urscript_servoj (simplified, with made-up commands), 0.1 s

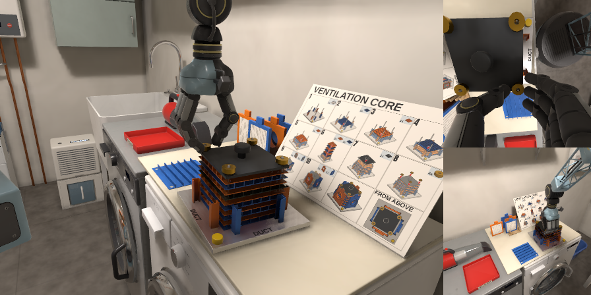R joints -38 24 -57 126 30 44 170, 549 -86 183, 0 1 -100, -88 48 0, 27, tips 0 -26 176, 30 23 178, 0 24 178, -30 23 178. Torso joints 529. Base. Camera 92 -519 402, 71 60 -36, 65 -76 3
servoj([-0.6624, 0.4242, -0.9887, 2.1959, 0.5246, 0.7727, 2.9662])
rq_move(211)
set_thumb([0.000, -0.026, 0.176])
set_index([0.030, 0.023, 0.178])
set_middle([0.000, 0.024, 0.178])
set_ring([-0.030, 0.023, 0.178])
set_torso([0.529])
set_base([0.000, 0.000, 0.0000])

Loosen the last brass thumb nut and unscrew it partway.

servoj([-0.6511, 0.4339, -0.9775, 2.1987, 0.5372, 0.7626, 2.9546])
rq_move(240)
set_thumb([0.000, -0.021, 0.176])
set_index([0.030, 0.019, 0.178])
set_middle([0.000, 0.020, 0.178])
set_ring([-0.030, 0.019, 0.178])
set_base([0.000, 0.000, 0.0002])
